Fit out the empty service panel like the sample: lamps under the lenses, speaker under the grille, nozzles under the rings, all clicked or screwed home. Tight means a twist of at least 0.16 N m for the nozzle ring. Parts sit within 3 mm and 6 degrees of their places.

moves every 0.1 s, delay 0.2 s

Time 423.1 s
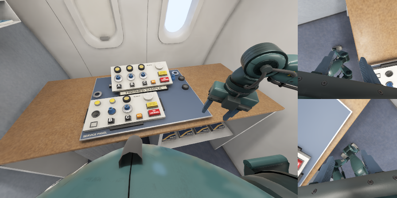C547 R569581302500600500583500444063e631537257 L384571270500600500528500596060e370536198 E493547

R558488481499528500500e499509438 Le500499500
R558490481499528500500e495506444
R559490481499527500500e490493446 Le500500500
R559491480499526499500e487476449 Le501501500
R559491480499525499500e484468454
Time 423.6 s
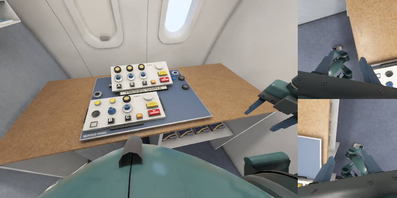C547 R599575291499600499546500411063e630539224 L384571270499600500528500596060e370536198 E493547

R559492481500524499500e483469464
R559493481500523499500e486479475
R559494481500521499500
R558497481500519499500
R554500482500516500500
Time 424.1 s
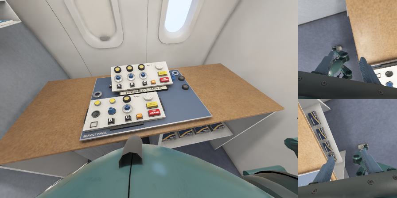C547 R630571281499600499503499400063e623527207 L384571270499600500528500596060e370537198 E493547

R547503485500512500500
R538506488500509499500e501502501
R526507492499506499500e502505502
R516506495e501503501
R507503498500501500500
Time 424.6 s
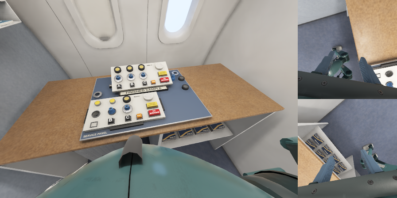C547 R654571272499600499479499402063e622526206 L384571270499600500528500596060e370537198 E493547

R502501499
hold
hold
hold
B500500505
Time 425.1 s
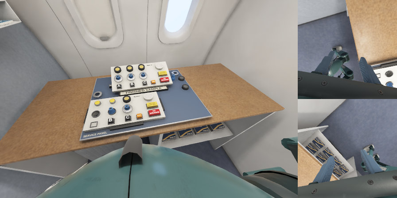C547 R657572271499600499478499403063e622526206 L384571270499600500528500596060e370537198 E493547

B500499514
B499499525
B499498535
B499497545
B499496553
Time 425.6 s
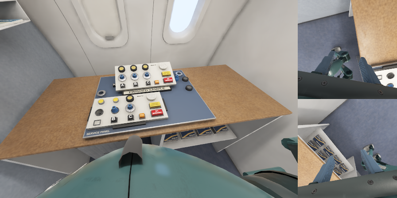C547 R657572271499600499478499403063e622526206 L384571270499600500528500596060e370537198 E493547

B498496561
B498496568
B498496574
B498496578
B498495581
